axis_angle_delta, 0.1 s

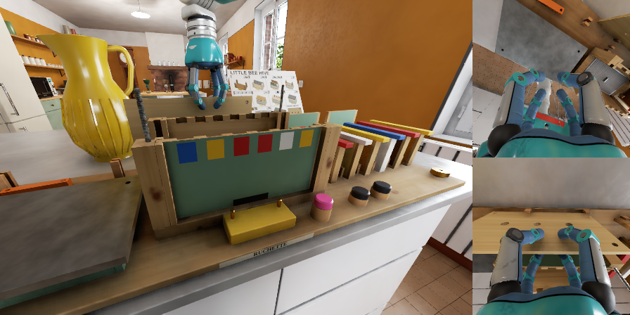R 587 -87 161, -4 -2 -100, -67 -74 4, 33, tips 0 -24 122, 23 0 122, 0 23 122, -22 0 123. L 409 168 259, 1 0 -100, 97 -22 1, 30, tips 0 22 123, 22 0 123, 0 -22 123, -22 0 123. Base. Head -17 24. Camera 165 -27 209, 87 -27 -41, -30 -96 0

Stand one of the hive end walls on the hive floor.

right position: 0.0 0.0 0.4; gripper: 3.2; thumb: 0.0 0.1 0.1; index: 0.0 0.0 0.1; middle: 0.0 0.0 0.0; ring: -0.2 0.0 0.0
left position: 0.0 0.0 0.0; gripper: 3.0; thumb: 0.0 0.1 0.0; index: 0.0 0.0 0.0; middle: 0.0 0.0 0.0; ring: 0.0 0.0 0.0
base: 0.0 0.0 0.0
head: 0.1 0.0
